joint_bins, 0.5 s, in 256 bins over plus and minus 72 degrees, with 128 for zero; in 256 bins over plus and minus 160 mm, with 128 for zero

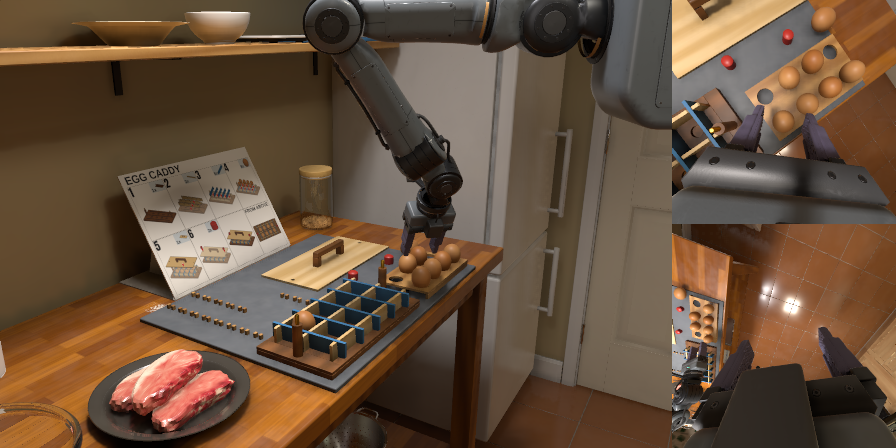R joints 153 4 -134 116 -29 43 -159, 390 -29 443, 0 0 -100, 0 -100 0, 94. L joints 3 96 -79 135 21 -45 -88, 237 416 117, 48 13 -87, 27 -96 0, 54. Torso joints 774. Base. Camera -992 520 559, 95 6 -30, 6 -100 -1

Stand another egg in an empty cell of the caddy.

128 128 128 128 128 128 128 255 128 122 129 123 127 127 127 148 128 128 128 128
